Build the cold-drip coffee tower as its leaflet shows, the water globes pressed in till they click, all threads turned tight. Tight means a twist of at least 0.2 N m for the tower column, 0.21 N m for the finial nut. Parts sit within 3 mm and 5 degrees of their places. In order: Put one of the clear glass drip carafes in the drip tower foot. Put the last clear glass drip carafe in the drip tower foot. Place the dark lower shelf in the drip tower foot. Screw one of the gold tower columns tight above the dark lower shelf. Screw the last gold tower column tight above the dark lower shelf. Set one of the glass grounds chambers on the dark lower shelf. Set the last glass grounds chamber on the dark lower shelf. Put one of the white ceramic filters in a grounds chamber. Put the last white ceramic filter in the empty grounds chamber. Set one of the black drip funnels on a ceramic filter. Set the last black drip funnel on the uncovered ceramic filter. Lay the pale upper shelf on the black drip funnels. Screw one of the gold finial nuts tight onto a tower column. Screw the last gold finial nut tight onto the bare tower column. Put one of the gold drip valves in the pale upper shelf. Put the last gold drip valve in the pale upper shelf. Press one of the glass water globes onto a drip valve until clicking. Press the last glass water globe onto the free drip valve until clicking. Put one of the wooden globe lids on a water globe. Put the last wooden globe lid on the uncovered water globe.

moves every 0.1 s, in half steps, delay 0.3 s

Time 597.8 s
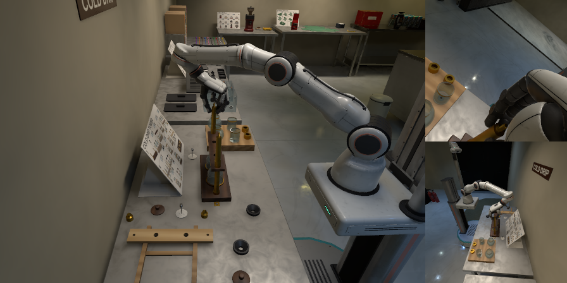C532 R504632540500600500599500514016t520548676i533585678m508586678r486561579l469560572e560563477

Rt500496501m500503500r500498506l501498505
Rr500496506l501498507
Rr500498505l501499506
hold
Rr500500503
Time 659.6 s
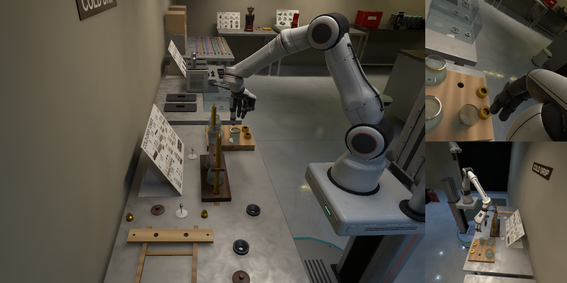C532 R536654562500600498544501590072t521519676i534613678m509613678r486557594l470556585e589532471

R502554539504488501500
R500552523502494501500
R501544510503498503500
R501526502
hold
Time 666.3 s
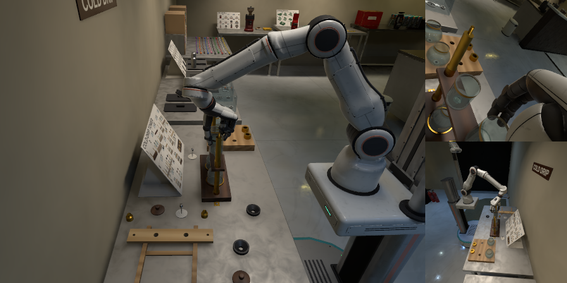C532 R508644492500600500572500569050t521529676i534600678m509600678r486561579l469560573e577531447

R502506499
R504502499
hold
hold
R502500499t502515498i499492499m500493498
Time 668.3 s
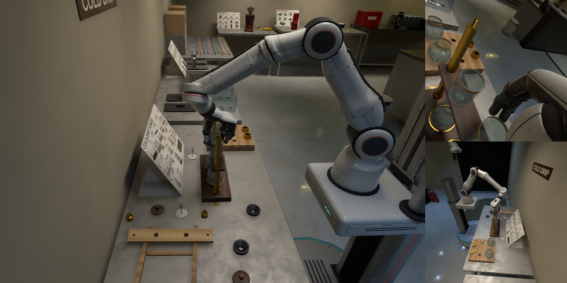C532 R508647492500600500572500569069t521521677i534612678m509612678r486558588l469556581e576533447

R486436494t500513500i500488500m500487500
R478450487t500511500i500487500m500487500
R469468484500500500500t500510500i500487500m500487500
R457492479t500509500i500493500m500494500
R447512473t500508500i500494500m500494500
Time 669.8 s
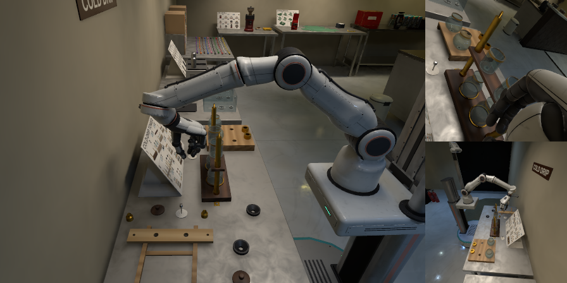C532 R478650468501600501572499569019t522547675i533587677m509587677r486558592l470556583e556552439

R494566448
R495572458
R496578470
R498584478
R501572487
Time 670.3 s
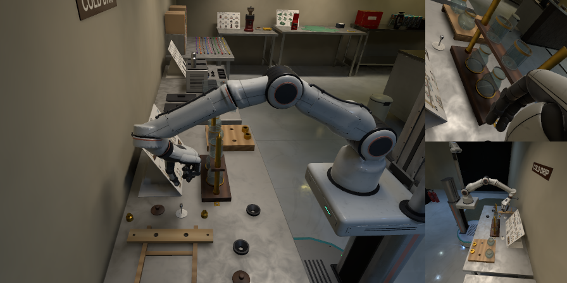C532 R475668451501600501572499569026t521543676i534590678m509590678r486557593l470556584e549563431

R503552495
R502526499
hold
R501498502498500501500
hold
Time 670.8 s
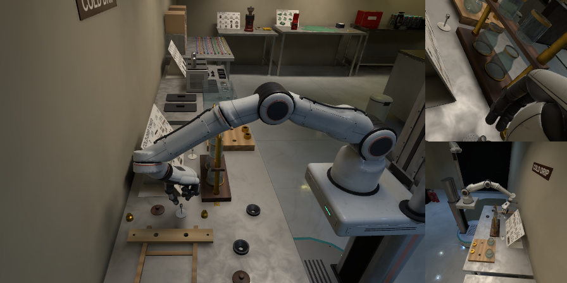C532 R474686446500600501572499569026t521543676i534590678m509590678r486557593l470556584e545574428

hold
R502512499
R502526501
R502530501
R502524501
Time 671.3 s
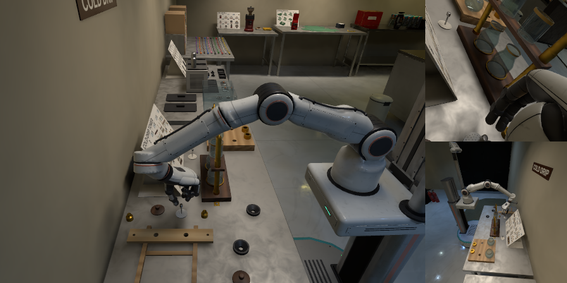C532 R474687447500600500572500569026t521543676i534590678m509590678r486557593l470556584e545574429

R502516501
R500508500
R500502500
R502500501
hold
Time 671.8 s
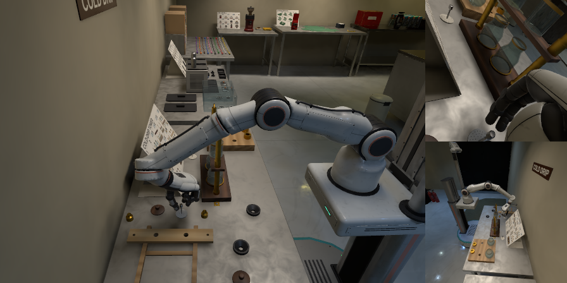C532 R474694447500600500572500569026t521543676i534590678m509590678r486557593l470556584e543579429

hold
Rt500503500i500498500m500497500
Rt500505500i500496500m500495500
Rt500505500i500496500m500495500
Rt500504500i500496500m500495500
Rt500504500i500496500m500495500
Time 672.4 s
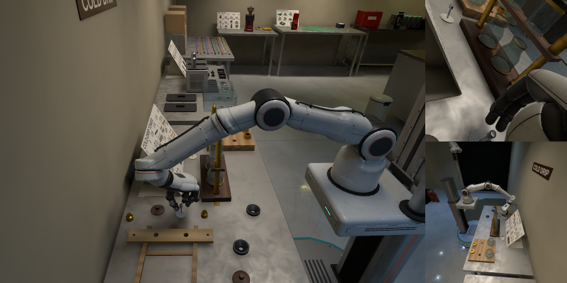C532 R474694447500600500572500569023t521544676i534589678m509589678r486557593l470556584e543579429

Rt500504500i500496500m500495500
Rt500504500i500495500m500495500
Rt500504500i500495500m500495500
Rt500504500i500495500m500495500
Rt500499500i500495500m500498500
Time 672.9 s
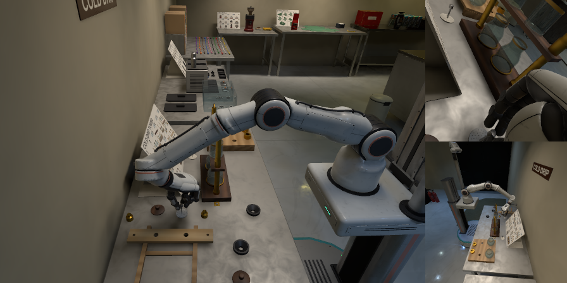C532 R474694447500600500572500569009t522551677i534583678m509581678r486557593l470556584e543579429

Ri500497500m500500499
Rt500505498i499499499m500498498
Rt500510497i499499499m500496498r500500496l500500497
Rl501500496
R502496499i500497499r500500496
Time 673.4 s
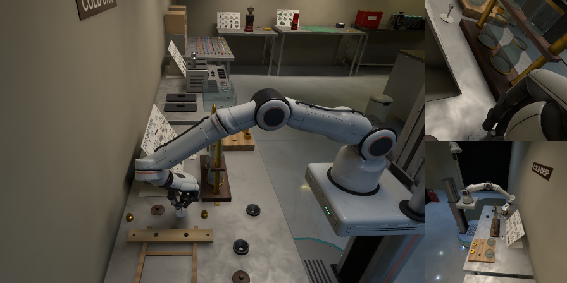C532 R474694447500600500572500569004t522551677i534577678m509577678r486557593l470556584e543579429

R502482499t501507499r499500496l501501496
R502462501i499497499r499500496
R503436503500498500500r500501496l501501497
R503416503500496500500t500507498r500501496l500501497
R505402505500492500500t500508497i499496498r500501496l500501497
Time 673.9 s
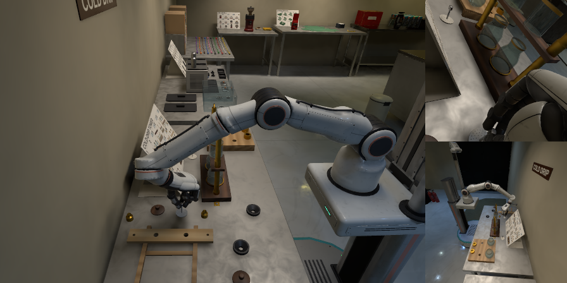C532 R474692446500600500572500569002t522554676i534578678m509577678r486557588l470556579e543578428

R508394508500490500500t501509497i499495498m499495498r500501496l500501497
R512394513500488500500r500501497l500501497
R516398519501490498500r499501497
R517404522501490498500r499502498l500501498
R520412526501490498500
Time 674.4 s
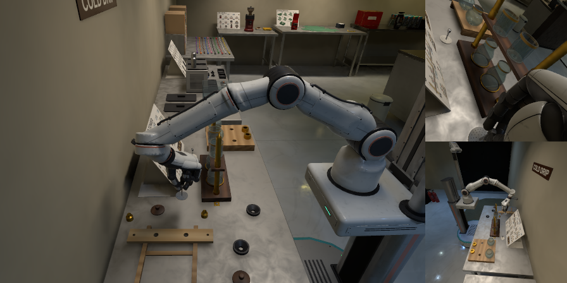C532 R475668448499600500567501574001t522555676i534578678m509577678r486558582l470558574e550562429

R525422530501490498500
R526432532502490499500
R529438538502492499500
R533444543499492498500
R536454548499492498500
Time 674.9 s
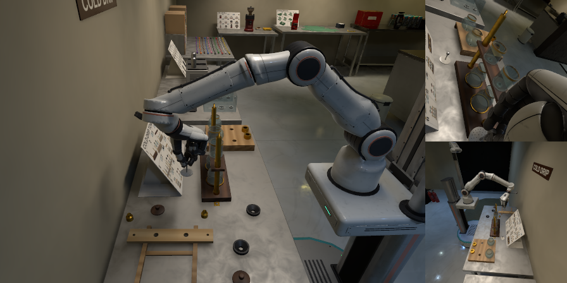C532 R480644455500600500560500580001t522555676i534578678m508575677r486560580l469559572e561546432

R542460553502492499500
R550468561502490499500
R555472572502490499500
R562476580502490499500
R564480582502490499500
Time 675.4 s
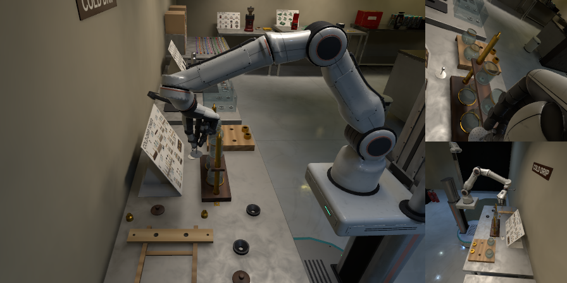C532 R489631467499600499552501585001t522555676i534578678m508575677r486560580l469559572e573534436

R560490575501492498500t500509497m500497499r500501499
R551500563501496498500
R533516543
R517524522
R508520506502500499500
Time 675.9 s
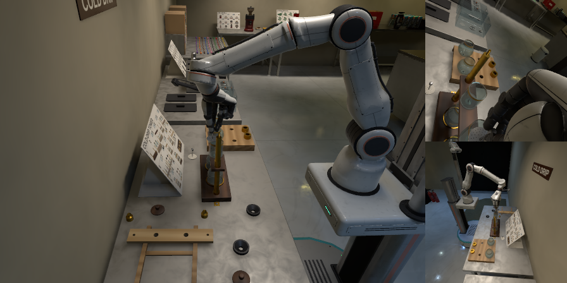C532 R505627488500600499544501590000t522555676i534578678m508576678r486561579l469559572e589524442

Rt500507498m500497499
Ri499494498m500497498
Rt500505499i499496499m500498499
R502500499502500499500
R501504498504500499500r500500501
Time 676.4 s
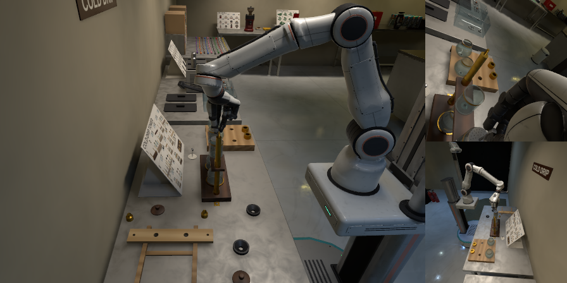C532 R508631492500600499544501590000t521555676i534578678m508576678r486561579l469559572e591523443

R501508496503500497500l501500501
R501510498
R502510499502500499500
R502518499
R502528499
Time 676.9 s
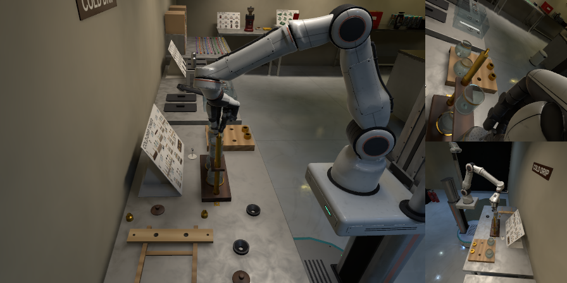C532 R508632491502600502544498590001t521555677i534578678m508576678r486561580l469559572e589524443

R502534499
R502532499
R502526499t501507498i499495498
R502520499t501506498i499496498r499501499
R502514499
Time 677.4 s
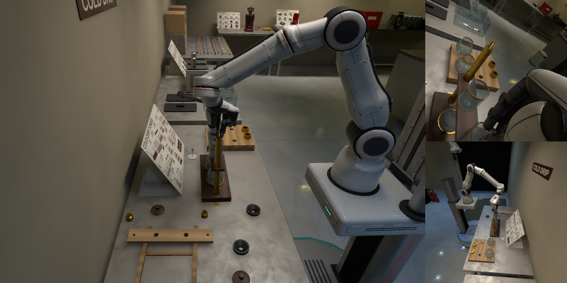C532 R508639491502600502544497590001t521555677i534578678m508576678r486561580l469559573e587525443

R502508499
R502504501
hold
hold
hold
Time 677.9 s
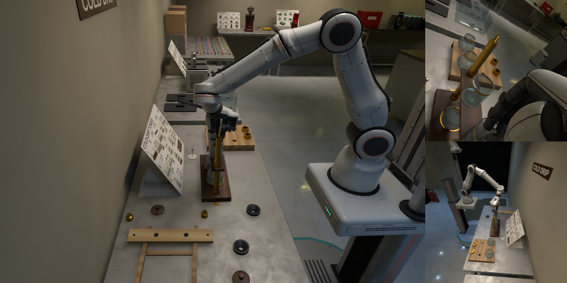C532 R508644491502600502544497590001t521555676i534578678m508576678r485561580l469559573e584527444

Rt501503499i499498499m500499499
Rt500499500i500499500m500499500l500500501
Ri500501500m500501500l500500501
Rt500498500i500502500m500502500l501500500
R502498499t500498500i500503500m500503500l501500500
Rt500497500i500504500m500504500
Rt500490500i500510500m500512500r501497504l501498503
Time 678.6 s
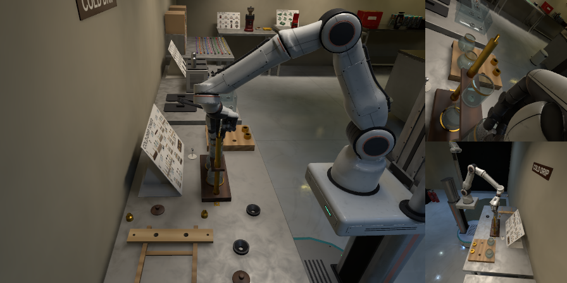C532 R508644491502600502544497590002t521554677i534579678m508576678r485561580l468559573e584527444

Rt500487500i500513500m500515500r500498504l500499505
Rt500484501i500514501m501516501r500497509l500498504
Rt500484502i500512501m501513502r500499506l502497505
R502504499t500488503i501507502m501506502r500498509l502498507
R502504499t500495502l501499506
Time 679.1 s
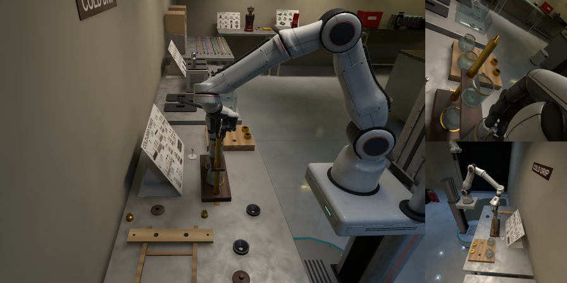C532 R508644491501600502544497590010t521552674i533585676m508584676r486559583l469558576e584527444

R502498499t500500501i501502501m500499501r500500502l500501502
R502486499t501504500i500500501m500497500r500500496l501501497
R499468502t501505499i500499500
R493452506m500497499r500500496l501501496
R483456513500498500500t499491502i501500501m500501501r500500503l500500503
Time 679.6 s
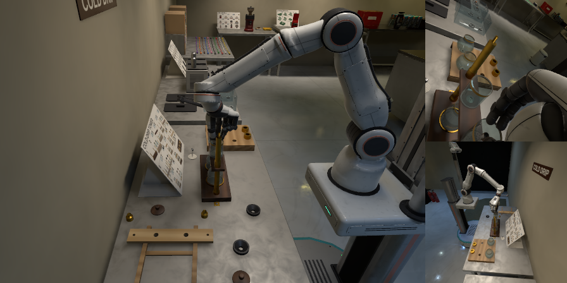C532 R508643491502600502544497590021t522549675i533590677m509592677r486557593l470555584e585526444

R471472523r500500503l500500502
R458494535498496501500t499491502
R446512544498492501500r500500502l500500502
R439528550500490500500
R436540555501488502500
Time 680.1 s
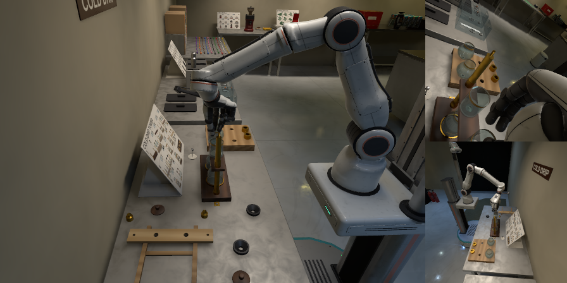C532 R504634494501600502543497590023t521546676i534590678m509590677r486557592l470556582e586526444

R440546562501488504500l500499501
R448548566501488504500
R458548572501486504500
R466548578501486504500
R476548586501486504500
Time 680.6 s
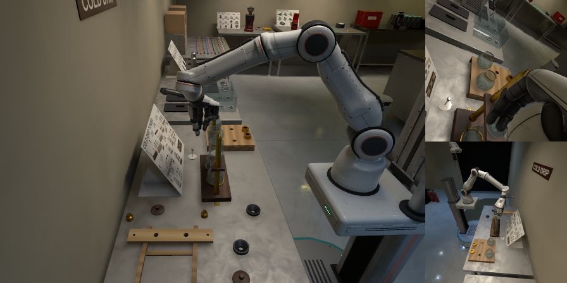C532 R488642508502600501535498594026t521543676i534590678m509590678r486557594l470556584e572537451

R485550589501488504500
R492552585501488504500
R496552574501488504500
R499558563501488504500
R500566552501490504500
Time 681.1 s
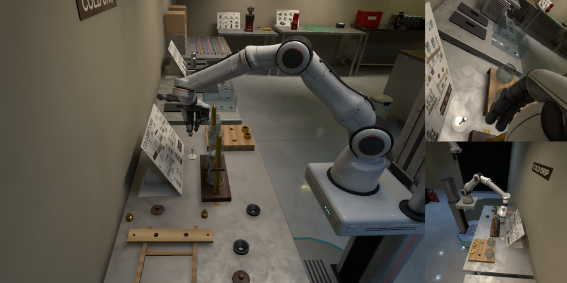C532 R479656530502600500523500597026t521543676i534590678m509590678r486557594l469555585e563549462

R499574542503490503500
R500578529503492503500
R501574518
R502560508501498502500
R502540501
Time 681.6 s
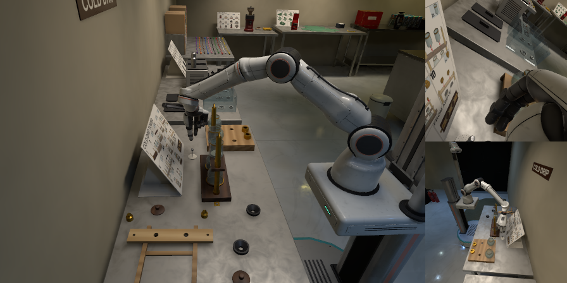C532 R478673546501600499513501599026t521543676i534590678m509590678r486557594l469555585e559560472

hold
R501500498502500501500
R501496498
hold
R502506499
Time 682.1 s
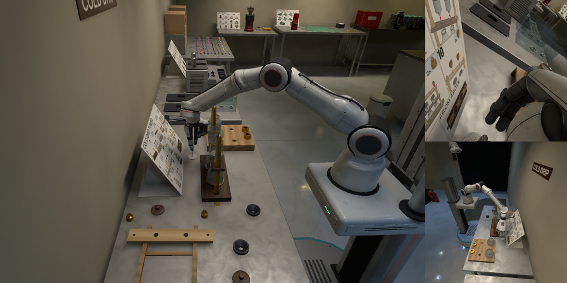C532 R478687549501600499511501599026t521543676i534590678m509590678r486557594l469555585e557567475

R501518498
R501526498
R501526498
R502520499
R502512499
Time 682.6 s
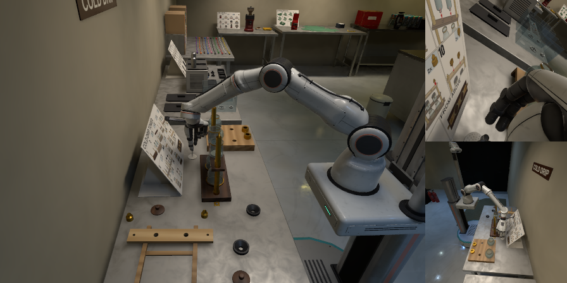C532 R478689549500600500511500599026t521543676i534590678m509590678r486557594l469555585e556568475

hold
hold
R501498498
hold
hold
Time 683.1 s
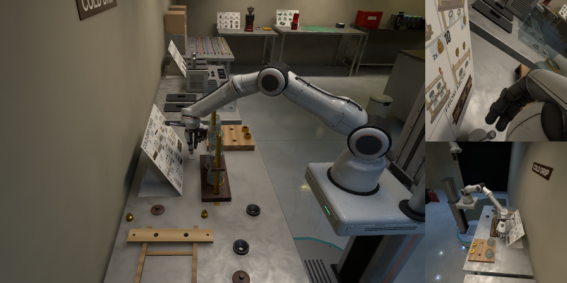C532 R478694549500600500511500599026t521543676i534590678m509590678r486557594l469555585e555571475

R502498499
Rt500502500i500496499m500498500
Rt500504500i500494499m500496500
Rt500504500i500494500m500495500
Rt500504500i500496500m500495500
Rt500504500i500496500m500495500
Rt500504500i500495500m500495500
Rt500504500i500495500m500495500
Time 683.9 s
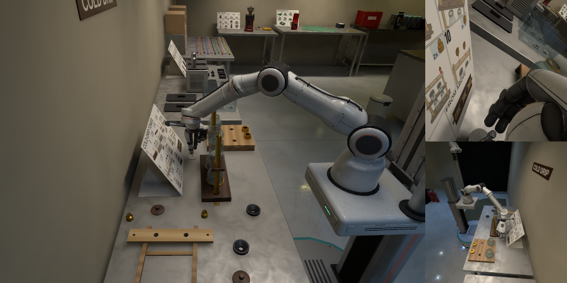C532 R478694549500600500511500599017t521546676i534584678m509586678r486557594l469555585e555572475

Rt500504500i500495500m500495500
Rt500504500i500495500m500495500
Rt500504500i500495500m500495500
Rt500502499i499499499m500499499
Rt500506498i499499499m499498498r500501498l501501498
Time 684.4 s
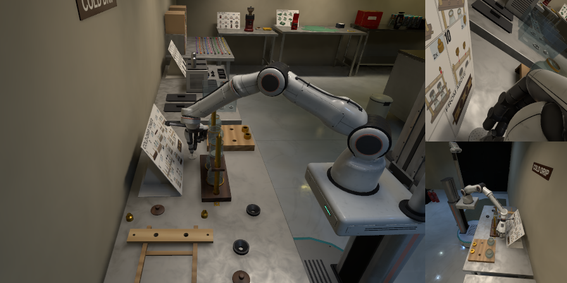C532 R478694549500600500511500599005t521552677i534578678m509579678r486557594l469555585e555572475

Rt501510496i498498498m499497497r500500496l501501496
Rr500500496
R502494499t501505499i499497499m500497499r500500496l501501496
R502480499t500504499r500500496l501501497
R501462498r500500496l501501497
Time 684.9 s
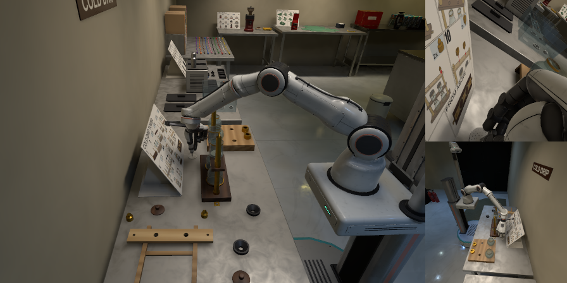C532 R478694549500600500511500599001t522554676i533577678m508578677r486557591l470556582e555572475

R501434498500504500500r500501496l500501497
R503414495500510500500
R502398493500516500500t500506498r500501496l500501497
R503392489500520500500t500507498i499496499m500496499r500501496l500501497
R502390485499524498500t500508498l500501497
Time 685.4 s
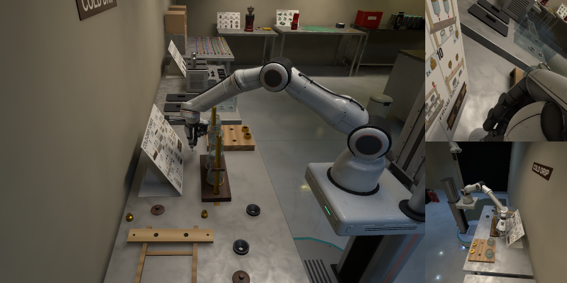C532 R478684548500600500513500599002t521554676i533576678m509577678r486558585l470558577e556567474

R502390479498526499500i499495498m500496498r499502498l500501498
R503402472498524499500t500509497m500495497r499502498
R505412467499522498500
R507426459499520498500m500495498r500502499
R509436452499520498500
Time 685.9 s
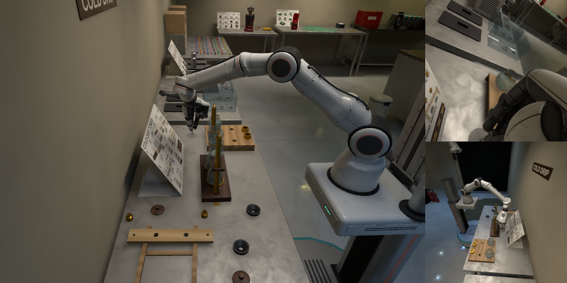C532 R478656545499600500533500594001t521554676i533576678m509577678r486559581l469559573e560557470

R515446442498520499500
R520448436498520499500
R533448441499520498500
R546446448499522498500
R561446458498522499500
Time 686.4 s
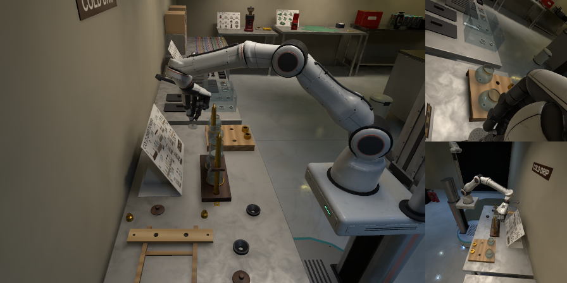C532 R480639533499600500551500586001t521554676i533576678m509577678r486561580l469560573e562551464

R571448470497522497500
R573458480497520497500
R569472485499516496500
R557498490499510496500
R542522493499508498500
